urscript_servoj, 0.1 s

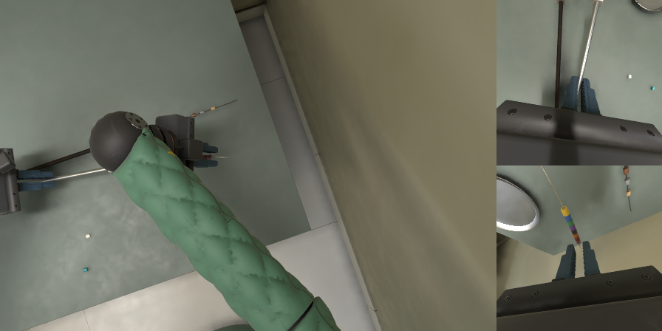R joints 45 -16 -68 49 13 -106 133, 750 251 866, 12 -52 -85, 97 24 -1, 14. L joints -1 53 -14 89 80 -63 -67, 632 546 824, 20 -45 -87, -91 -41 0, 7. Torso joints 930. Camera 688 167 1677, 8 1 -100, 25 -97 1
servoj([0.7939, -0.2819, -1.1815, 0.8514, 0.2280, -1.8582, 2.3226]) # right
rq_move(223) # right
servoj([-0.0138, 0.9267, -0.2504, 1.5528, 1.3892, -1.1001, -1.1728]) # left
rq_move(238) # left
set_torso([0.930])

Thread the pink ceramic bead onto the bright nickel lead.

servoj([0.7774, -0.2185, -1.1784, 0.9870, 0.2334, -1.9290, 2.3286]) # right
servoj([-0.0140, 0.9229, -0.2459, 1.5609, 1.3947, -1.0973, -1.1669]) # left
rq_move(255) # left
